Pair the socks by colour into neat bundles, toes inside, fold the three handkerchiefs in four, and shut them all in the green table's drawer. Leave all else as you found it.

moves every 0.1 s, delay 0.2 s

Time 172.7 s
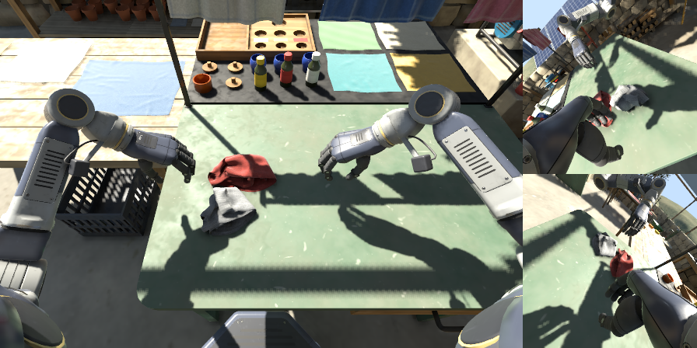C555 R546627339500600500400500508031t515524624i521569626m504570625r487570621l473571610e609595275 L446627337505600500400505494050t515486624i521421625m504421625r488421622l472418609e398608272 E500555

L499500502500501503500
L499499501500501502500
hold
hold
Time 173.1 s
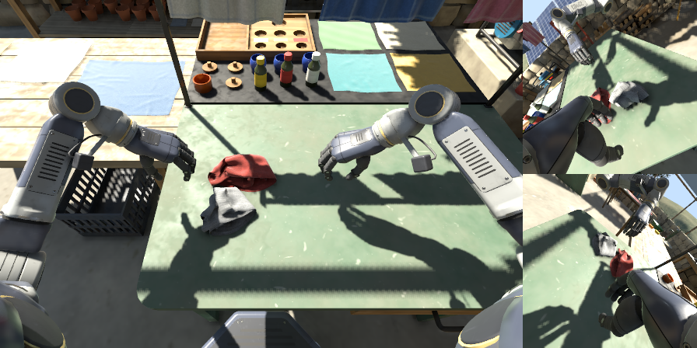C555 R546627338500600500400500508031t515524624i521569626m504570625r487570621l473571610e609595275 L446627338501600500400501496050t515486624i521421625m504421625r488421622l472418609e398607274 E500555

L501500500500501499500t500494500i500504500m500504500r500505500l500505500
L501500501500501497500t500493500i500505500m500505500
L501500502500501496500i500505500m500505500r500506500l500505500
L501500503500501496500i500501500m500501500l500503500
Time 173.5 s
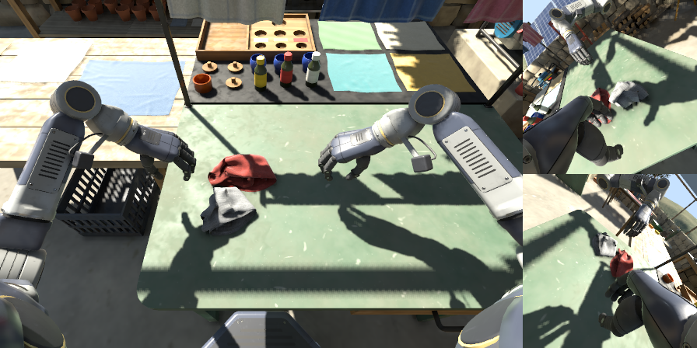C555 R546627339500600500400500508031t515524624i521569626m504570625r487570621l473571610e609595275 L446627339502600499400502497043t515482624i521424625m504424625r488424622l472422609e398606275 E500555

L502500503500501496500t501489498i500505499m500503499
L503500503500501495500t500497500i500502500m500501500
L503500503501501495500t500491498i500506499m500504499
L503501504500501495500t499505501i500499501m500500501
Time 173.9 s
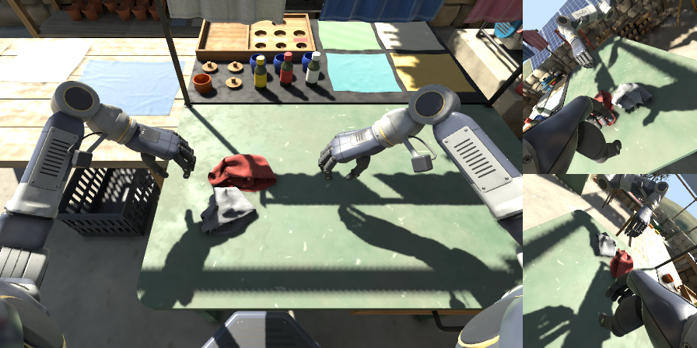C555 R546627338500600500400500508031t515524624i521569626m504570625r487570621l473571610e609595275 L447627340509600499400509499031t516474623i521429625m504427625r488427622l472425609e399607276 E500555

L504501504500501494500
L505502504500501494500
L506503504500501493500i500499500
L506503504500501493500
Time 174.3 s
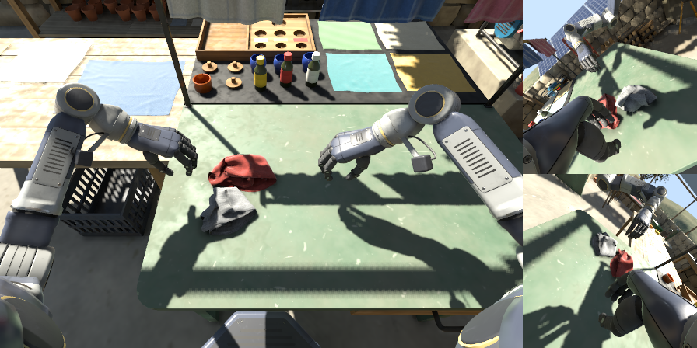C555 R546627338500600500400500508031t515524624i521569626m504570625r487570621l473571610e609595275 L449628342517599499401517500034t515477624i521428626m504427626r488427622l472425609e400607276 E500555

L506503503501501494500
L507503503501501494500
L508504503500501493500
L508504503500501493500
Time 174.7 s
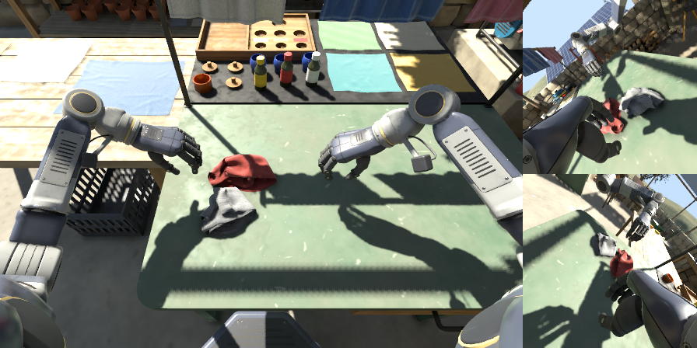C555 R546627338500600500400500508031t515524624i521569626m504570625r487570621l473571610e609595275 L452630345528596499404528502036t515478624i521428625m504427626r488427622l472425609e403609277 E500555

L508505503500500494500
L508505503500500494500
L508505502500500493500
L508506502500500493500
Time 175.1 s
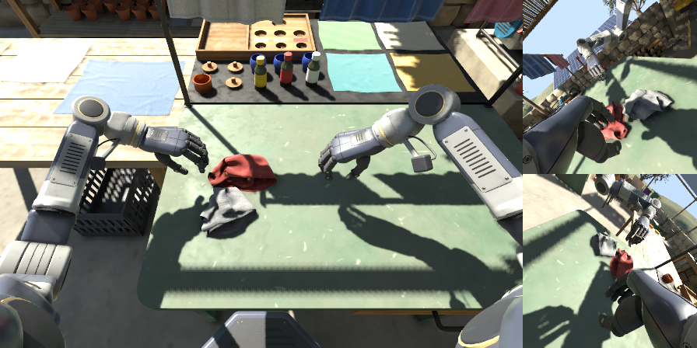C555 R546627338500600500400500508031t515524624i521569626m504570625r487570621l473571610e609595275 L456632346537593498407537503036t515478624i521428625m504427626r488427622l472425609e405611278 E500555

L509508502500500493500
L509511502500500493500
L510512501500500495500e505502501
L510512500500500496500e504502501
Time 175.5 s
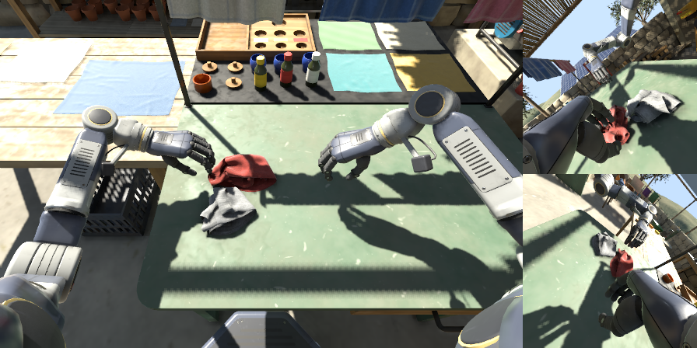C555 R546627338500600500400500508031t515524624i521569626m504570625r487570621l473571610e609595275 L461635348547588498412547503036t515478624i521428625m504427626r488427622l472425609e409613278 E500555

L508511500
L506510500
L505508499
L504507498
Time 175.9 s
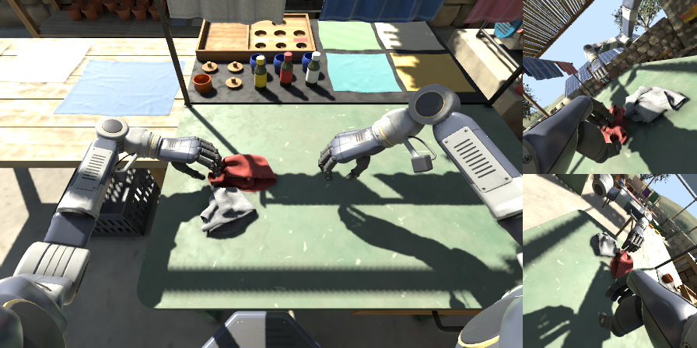C555 R546627338500600500400500508031t515524624i521569626m504570625r487570621l473571610e609595275 L464640348550586498414550503036t515478624i521428625m504427626r488427622l472425609e410614278 E500555

hold
hold
hold
L500500499t500495500i500505500m500506500r500506500l500505500
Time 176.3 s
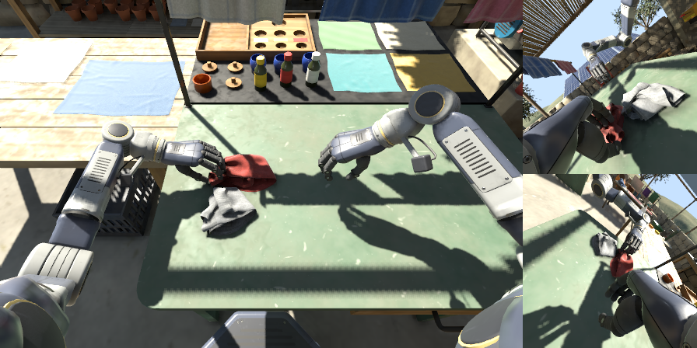C555 R546627338500600500400500508031t515524624i521569626m504570625r487570621l473571610e609595275 L466643348550586498414550503036t515478624i521428625m504427626r488427622l472425609e411615278 E500555

hold
L501501499t500495500i500505500m500506500r500506499l500505500
Lt500495500i500506500m500506500r500506499l500505500
Lt500496500i500505500m500506500r500506500l500505500
L500500499t500496500i500506500m500506500l500505500
